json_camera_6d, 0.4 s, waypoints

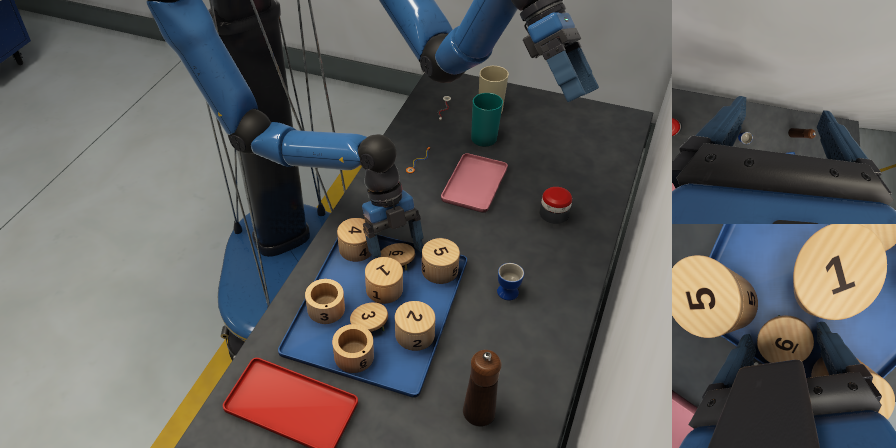R 128 59 1497, 22 87 44, -92 33 -21, 84. L 392 -217 1153, 44 90 0, -50 24 -83, 94. Camera 1146, -6 -70 -71
{"right": {"position": [0.128, 0.059, 1.497], "rotation": [0.324, 0.356, -0.876, -0.920, 0.333, -0.205], "gripper": 0.084}, "left": {"position": [0.392, -0.217, 1.153], "rotation": [0.749, -0.360, -0.556, -0.500, 0.244, -0.831], "gripper": 0.094}}

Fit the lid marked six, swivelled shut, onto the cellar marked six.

{"right": {"position": [0.128, 0.059, 1.497], "rotation": [0.324, 0.356, -0.877, -0.920, 0.333, -0.205], "gripper": 0.062}, "left": {"position": [0.392, -0.217, 1.153], "rotation": [0.749, -0.360, -0.556, -0.500, 0.244, -0.831], "gripper": 0.094}}
